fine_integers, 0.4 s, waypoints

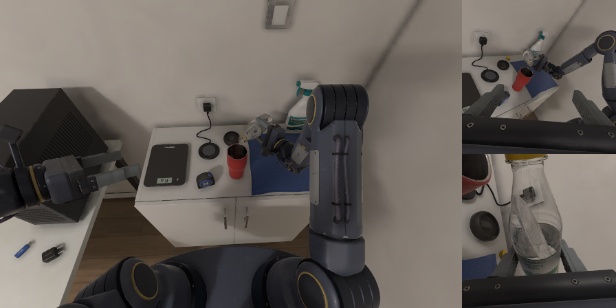R 612 -138 160, 85 51 -11, 22 -17 96, 60. L 293 209 399, 54 -75 -38, -62 -66 43, 110. Camera 46 -4 746, 60 -3 -80, -5 -100 0
61189,-13787,15974,12197,16157,16864,5999,29279,20919,39928,20777,-4943,10873,11000

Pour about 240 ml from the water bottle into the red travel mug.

61338,-13934,17965,9870,15937,16131,4988,29283,20905,39930,20773,-4949,10884,11000
